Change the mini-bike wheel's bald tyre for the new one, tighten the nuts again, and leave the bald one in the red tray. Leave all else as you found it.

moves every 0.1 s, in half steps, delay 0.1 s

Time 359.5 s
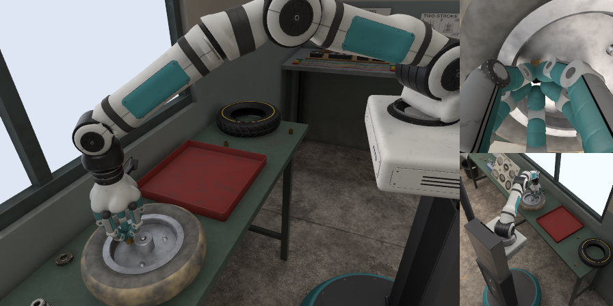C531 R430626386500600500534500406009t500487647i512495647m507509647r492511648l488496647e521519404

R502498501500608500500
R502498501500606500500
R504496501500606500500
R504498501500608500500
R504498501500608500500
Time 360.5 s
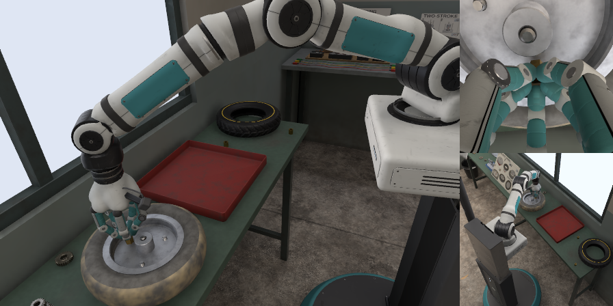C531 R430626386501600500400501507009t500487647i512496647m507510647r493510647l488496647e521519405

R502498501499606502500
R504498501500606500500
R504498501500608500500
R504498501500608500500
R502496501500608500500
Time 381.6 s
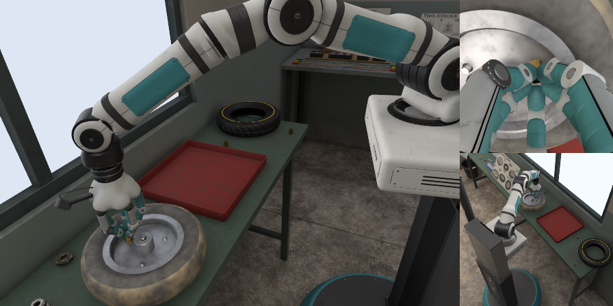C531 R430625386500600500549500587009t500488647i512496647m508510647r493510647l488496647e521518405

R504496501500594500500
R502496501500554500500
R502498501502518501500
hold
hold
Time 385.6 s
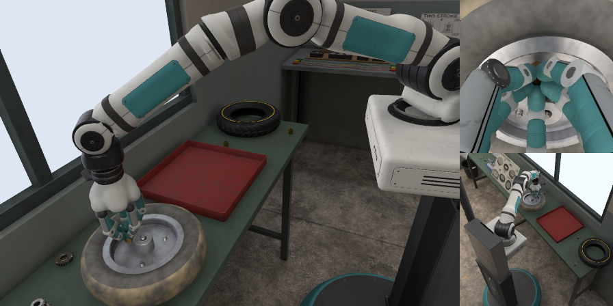C531 R430626386500600500600500497009t500488647i512495647m507509646r492511647l489497646e521519404

Ri499501499m500500501l501500500
R504496501r501499499
Ri499501499m500501500l501500499
R504498501500526500500
R504498501500568500500
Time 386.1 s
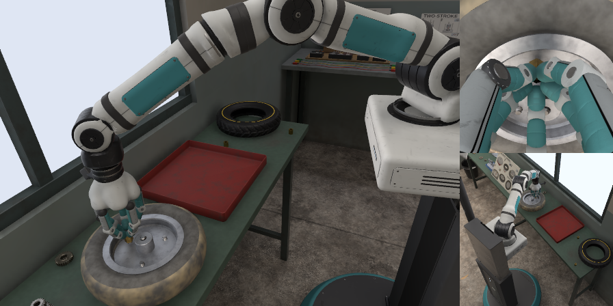C531 R430624386500600500600500496009t500488647i512496647m507510647r493510647l488497647e521518404

R502498501500596500500
R501498503500604500500
R501498503499606502500
R504496501499606502500
R504496501500606500500
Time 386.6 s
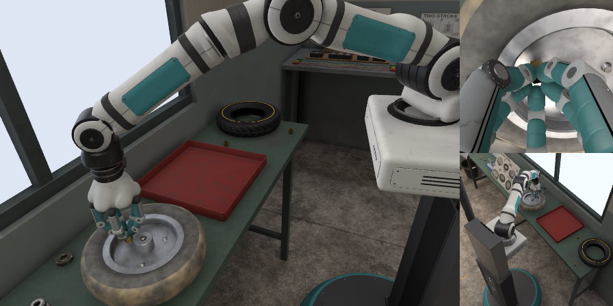C531 R430625386500600500560500420009t500488647i513496647m507510647r493510647l488497647e521518405

R502498501500606500500
R502498501500604500500
R504498501500604500500
R504498501500606500500
R502498501500606500500
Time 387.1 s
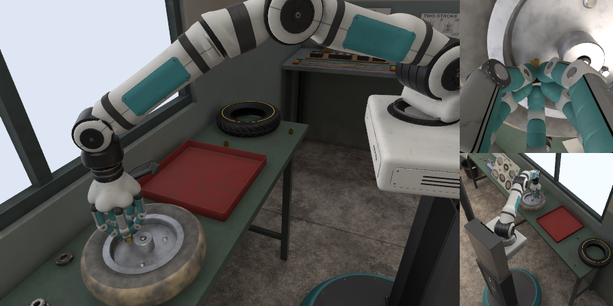C531 R430625386500600500467500406009t500488647i513496647m507510647r493510647l488497647e521518405

R502498501500604500500
R504498501500604500500
R504498501500606500500
R501496503499606502500
R501496503499604502500
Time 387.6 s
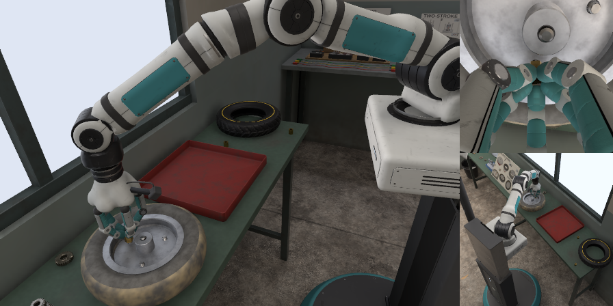C531 R430625386500600500403500474009t500488647i513496647m507510647r493510647l488497647e521518404

R504498501500604500500
R504498501500606500500
R502498501500606500500
R502496501500604500500
R504498501500604500500
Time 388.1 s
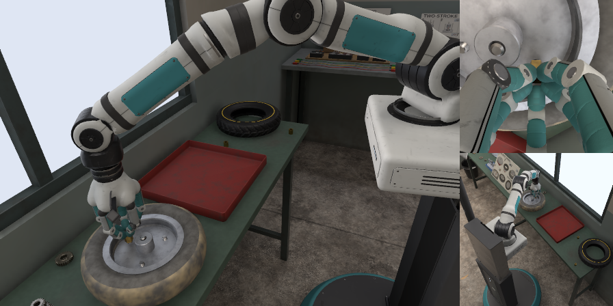C531 R430624386500600500424500565009t500488647i513496647m507510647r493510647l488497647e521518405

R504498501500606500500
R504498501499606502500
R501498503499606502500
R501496503500604500500
R504496501500604500500
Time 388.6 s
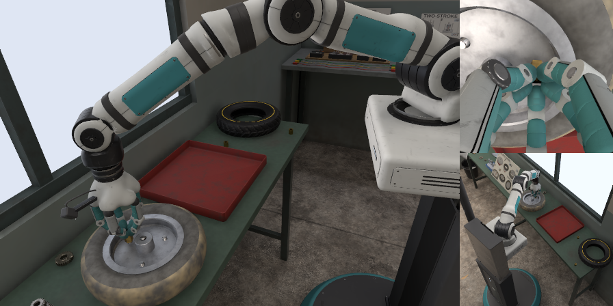C531 R430625386500600500512500599009t500488647i513496647m507510647r493510647l488497647e521518405

R504498501500606500500
R504498501500606500500
R502498501500604500500
R502496501500578500500
R502498501500536500500
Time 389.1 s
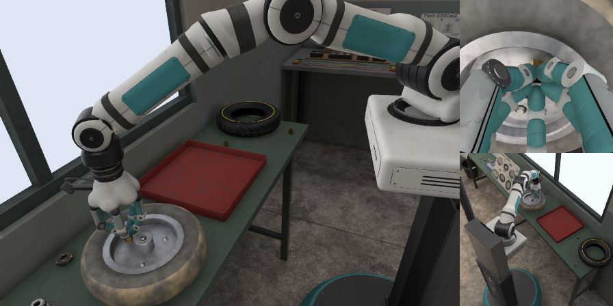C531 R430625386500600500587500548009t500488647i513496647m507510647r493510647l488497647e521518405

R504498501
hold
hold
R502502501
R502512501
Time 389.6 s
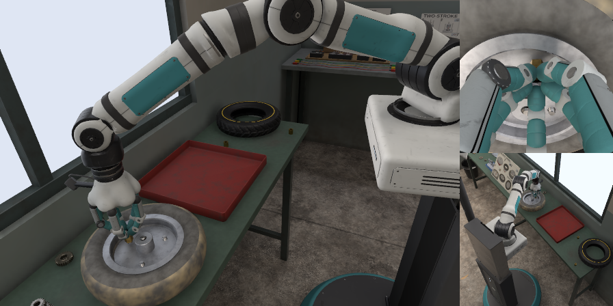C531 R430625386500600500591500541009t500488647i513496647m507510647r493510647l488497647e521518405

R504514501500474500500
R504508501500430500500
R504508501500400500500m500499500
R504508501500392500500
R504508501500392500500
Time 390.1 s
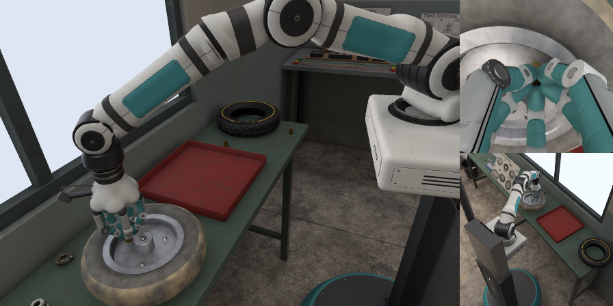C531 R430626386500600500558500581009t500488647i512497646m506511646r492510647l488496647e521519405

R504506501500392500500i499499500l501500500
R504506501500390500500m501498501r502499499
R504508501501390498500m502498501
R504508501501392498500
R504508500499392497500
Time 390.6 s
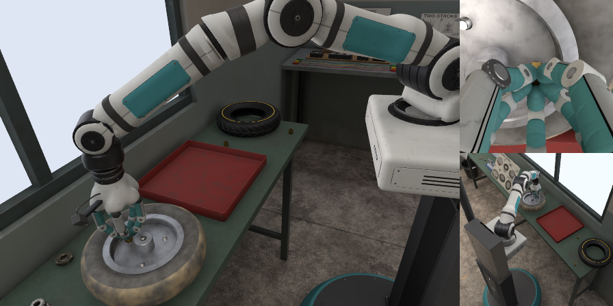C531 R430626386500600501464499593008t500488647i512496646m506510647r492510647l488496647e521519404

R504508500498390499500t500500499r501499499
R504508501500390500500m503499500
R504508501500392500500r501500500l502501499
R504508500501392498500r501500500
R506506502501392498500t500501500
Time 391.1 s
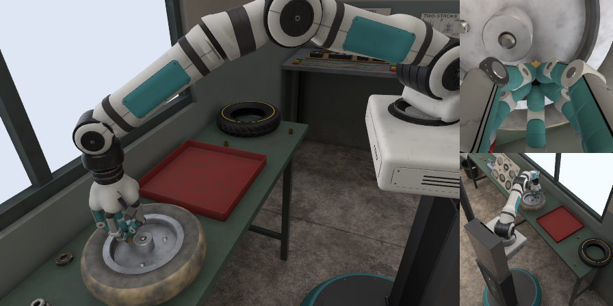C531 R430626386500600500402500521009t500487646i512496646m507509647r492510647l488495647e521519404

R506506502500390500500t500502500
R504506501500390500500
R504506501500392500500
R504508501500392500500i499500500
R504508501500390500500
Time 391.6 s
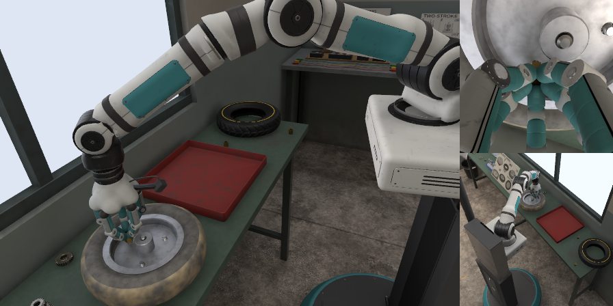C531 R430626386500600500429500430009t500488647i512496647m508510647r492510647l488496647e521519404

R504508501500390500500l502502499
R504508501500392500500
R504508501500392500500i498500500m500499500
R504508501500390500500
R504508501500390500500
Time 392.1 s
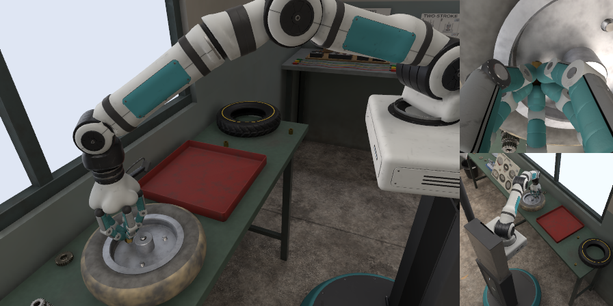C531 R430626386500600500520500402009t500488647i512496647m508510647r493511647l488497647e521519405

R504508501500392500500i498500500l502501499
R504508501500392500500
R504508501500390500500
R504508501500390500500m500498499
R504504500500404500500r501498499
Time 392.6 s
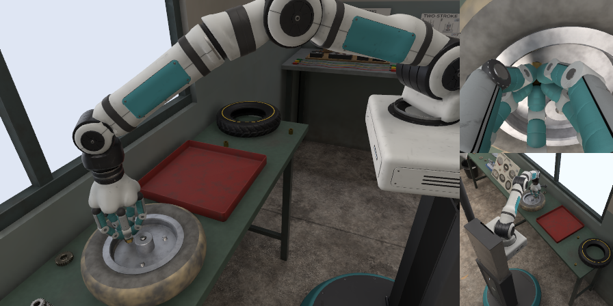C531 R430626386500600500593500464009t500488647i512497647m507510647r492511647l488497647e521519405

R504496500498444499500i498499500l502500499
R504490501
R504490501m499499500r500499500l501500500
Rt500500499i499500499m499500500
Rt500500499i500500499l500499500
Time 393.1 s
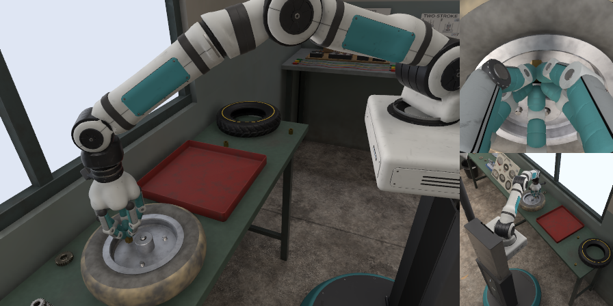C531 R430625386500600500600500497009t500488647i511496648m508510647r493510647l488496647e521518405

Rt500501500l500500499
R502498501500508500500t500498500i502500499m501501499r499501499l498499499
R502498501502534501500t500495501i505499500m503504500r497504500l495498500
R504500501502558501500t500494500i505498500m503505500r497505500l495498501
R504500501499568502500m503504500l496499500
